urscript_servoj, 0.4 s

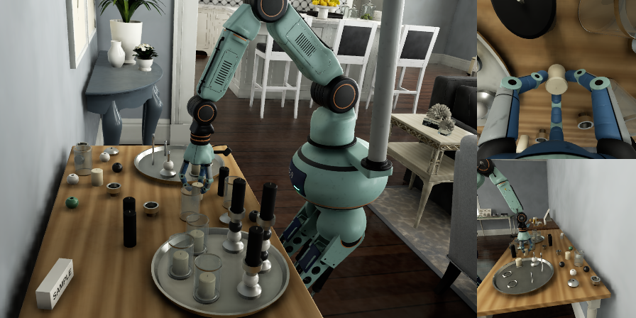R joints -8 34 116 -3 23 -53, 415 62 44, 0 0 -100, 45 89 0, 33, tips 0 -24 147, 21 12 147, -21 12 147. Torso joints 280. Base. Camera 602 1236 650, -24 -89 -39, -97 22 9
servoj([-0.1388, 0.5953, 2.0239, -0.0439, 0.3928, -0.9276])
rq_move(196)
set_thumb([0.000, -0.024, 0.147])
set_index([0.021, 0.012, 0.147])
set_middle([-0.021, 0.012, 0.147])
set_torso([0.280])
set_base([0.000, 0.000, 0.0000])

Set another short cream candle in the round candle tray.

servoj([-0.1391, 0.5813, 2.0270, -0.0429, 0.4033, -0.9287])
rq_move(226)
set_thumb([0.000, -0.013, 0.142])
set_index([0.007, 0.004, 0.140])
set_middle([-0.008, 0.004, 0.140])
